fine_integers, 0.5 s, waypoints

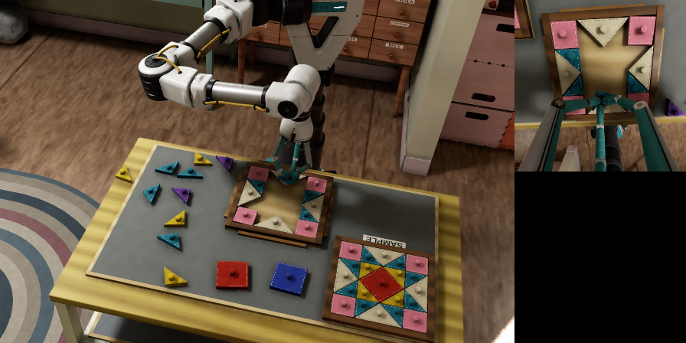R 461 -143 892, -1 1 -100, -80 -60 0, 4, tips 0 -6 199, 6 7 200, -8 5 200. Base. Camera 1579 -434 1992, -71 13 -69, 13 99 5
46063,-14298,89203,-28035,14022,182,357,0,-582,19897,609,677,20000,-838,477,20023,0,0,0

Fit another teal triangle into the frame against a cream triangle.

46124,-11956,87585,-28996,12053,-89,1179,0,897,19333,-1242,-728,19081,1167,-718,19067,3,-15,3
